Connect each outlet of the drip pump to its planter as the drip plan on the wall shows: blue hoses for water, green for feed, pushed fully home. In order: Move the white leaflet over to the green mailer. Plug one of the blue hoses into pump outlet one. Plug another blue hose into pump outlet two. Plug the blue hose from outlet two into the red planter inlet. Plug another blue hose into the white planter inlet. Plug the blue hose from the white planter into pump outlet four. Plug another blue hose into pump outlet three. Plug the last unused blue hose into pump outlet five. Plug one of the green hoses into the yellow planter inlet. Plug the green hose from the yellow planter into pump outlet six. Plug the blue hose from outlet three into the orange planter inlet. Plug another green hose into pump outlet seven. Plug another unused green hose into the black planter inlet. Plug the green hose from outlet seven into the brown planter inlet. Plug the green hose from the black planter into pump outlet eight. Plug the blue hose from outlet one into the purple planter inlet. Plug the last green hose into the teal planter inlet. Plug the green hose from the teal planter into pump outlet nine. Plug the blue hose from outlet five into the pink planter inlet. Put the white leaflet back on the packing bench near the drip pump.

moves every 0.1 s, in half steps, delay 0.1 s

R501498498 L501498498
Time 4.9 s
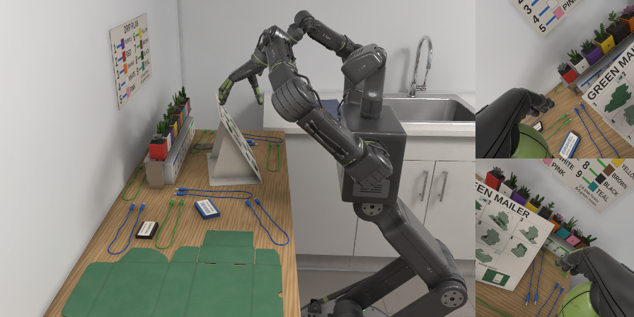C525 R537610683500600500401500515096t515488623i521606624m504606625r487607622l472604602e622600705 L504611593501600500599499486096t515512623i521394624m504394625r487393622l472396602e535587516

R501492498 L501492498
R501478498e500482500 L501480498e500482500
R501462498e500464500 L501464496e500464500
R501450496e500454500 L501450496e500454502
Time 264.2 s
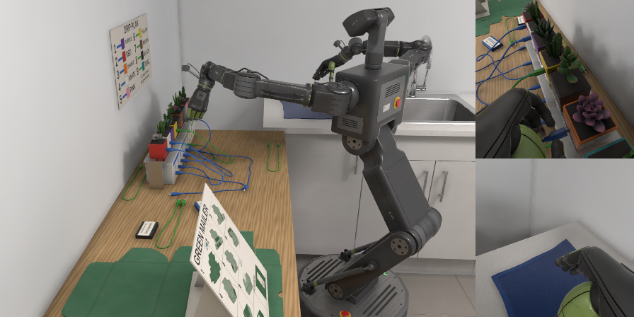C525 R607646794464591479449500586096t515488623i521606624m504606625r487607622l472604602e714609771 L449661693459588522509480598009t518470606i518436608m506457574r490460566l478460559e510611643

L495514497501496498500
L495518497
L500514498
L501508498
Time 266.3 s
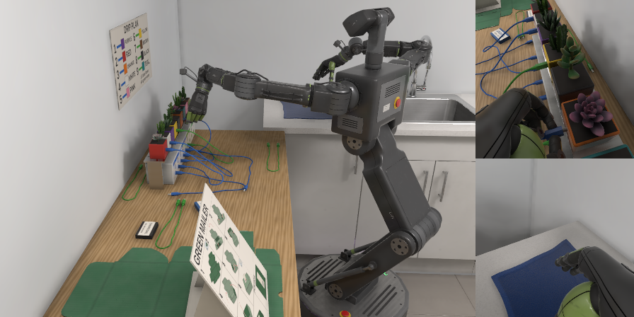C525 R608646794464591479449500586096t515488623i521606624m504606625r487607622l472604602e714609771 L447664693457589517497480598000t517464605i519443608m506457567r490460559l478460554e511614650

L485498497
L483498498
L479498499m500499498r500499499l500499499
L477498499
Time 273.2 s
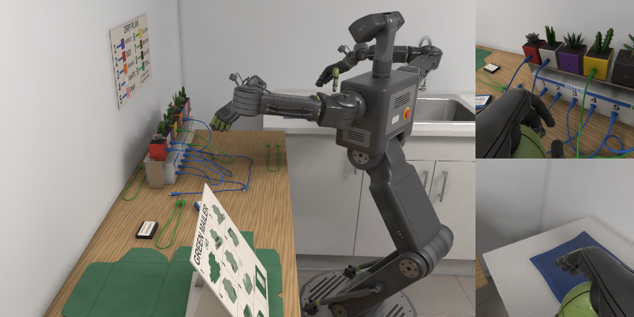C525 R606646761464591479450500586096t515488623i521606624m504606625r487607622l472604602e712608739 L483659658470590531571499570009t518470606i517436608m506457574r490460566l479461559e508608586

L535506519500514500500
L570514535500528500500
L584518542500532500500
L584518542500532500500e496498538
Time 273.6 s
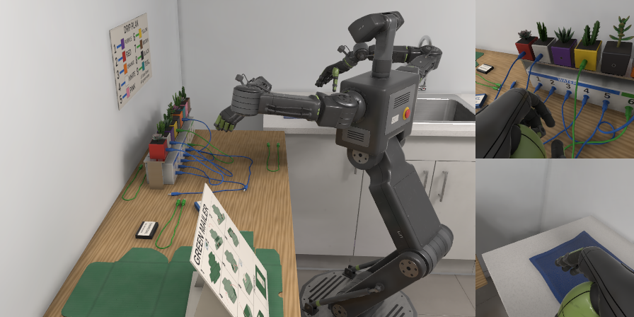C525 R606646762464591479450500586096t515488623i521606624m504606625r487607622l472604602e712609739 L493662664475590534580500560009t518470606i517436608m506457574r490460566l479461559e508609591

L582520545500532500500e495496542
L580518543500532500500e496500546
L582518543500532500500e497502550
L582520543500534500500e500502555
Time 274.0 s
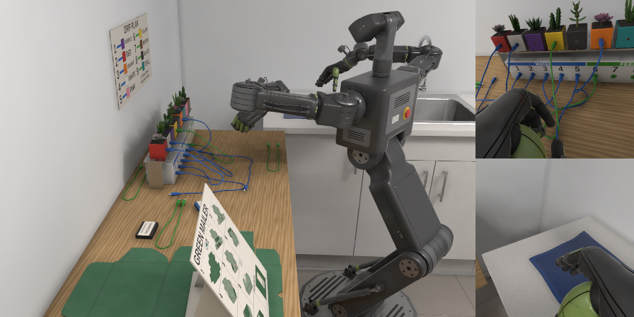C525 R606646762464591479450500586096t515488623i521606624m504606625r487607622l472604602e712608739 L511666674483590539592500539009t518470606i517436608m506457574r490460566l479461559e507609601

L582520543500534498500e503502557
L580518543500532498500e506506562
L580518543500532500500e509508566
L580518543502532500500e513510567
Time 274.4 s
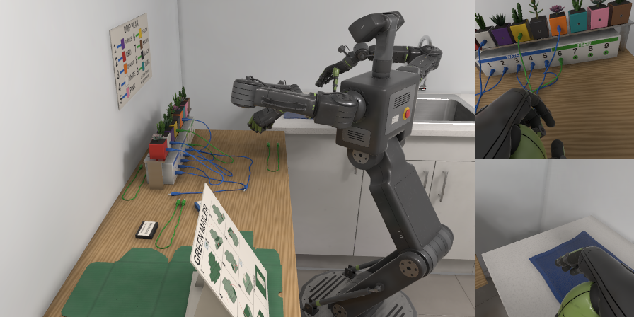C525 R606646762464591479450500586096t515488623i521606624m504606625r487607622l472604602e712608739 L529671684494591541599500516009t518470606i517436608m506457574r490460566l479461559e508610615

L579526541502532500500e515514566
L573536539500530498500
L549558526500520498500
L525572513500510500500
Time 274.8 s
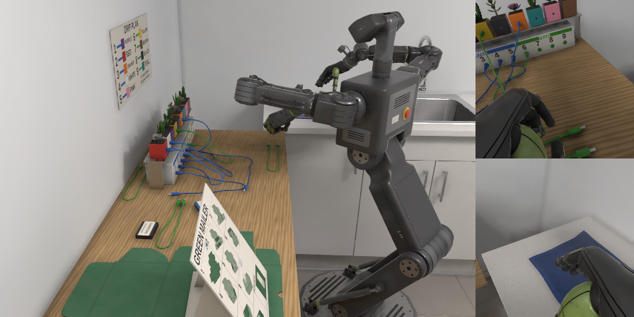C525 R606646762464591479450500586096t515488623i521606624m504606625r487607622l472604602e712608739 L546678693503591542600499493009t518470606i517436608m506457574r490460566l479461559e511615628

L509550502e504532518
L501516498502502500500e501506504
hold
hold
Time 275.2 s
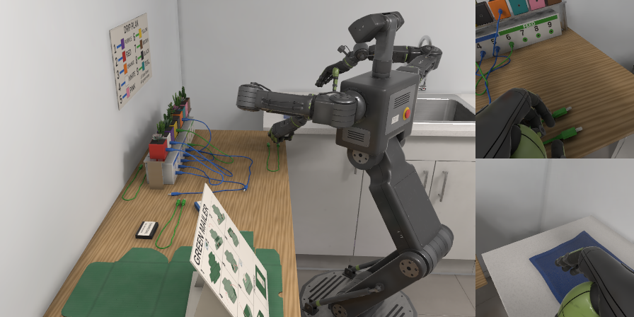C525 R606646762464591479450500586096t515488623i521606624m504606625r487607622l472604602e712608739 L548687694505591542599499490009t518470606i517436608m506457574r490460566l479461559e512619630

hold
hold
hold
L497498497
hold
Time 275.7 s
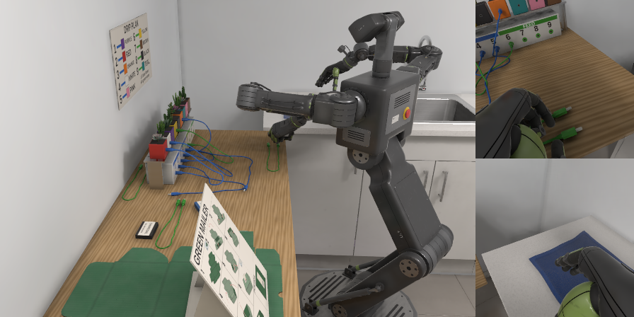C525 R606646762464591479450500586096t515488623i521606624m504606625r487607622l472604602e712608739 L547687694505591542600499490009t518470606i517436608m506457574r490460566l479461559e512619630

hold
hold
L493520496e496526493
L485542495e494548483
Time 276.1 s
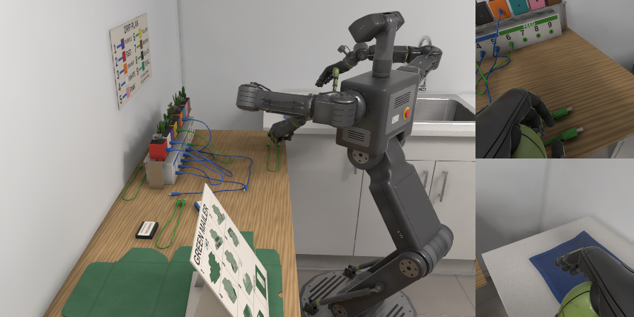C525 R606646762464591479450500586096t515488623i521606624m504606625r487607622l472604602e712609739 L547688694505591542599499490009t518470606i517436608m506457574r490460566l479461559e512621629

L487544495e494548483
L495530497e500540492
L501520506e504536501
L504508516e506526507
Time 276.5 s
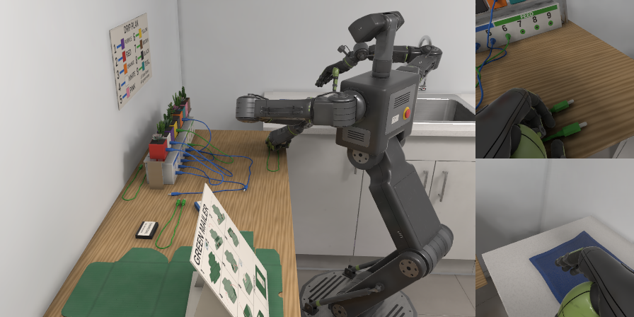C525 R606646762464591479450500586096t515488623i521606624m504606625r487607622l472604602e712608739 L545696694505591542600499490009t518470606i517436608m506457574r490460566l479461559e511631627

L503502520
L503500522
L502504518
L501506514
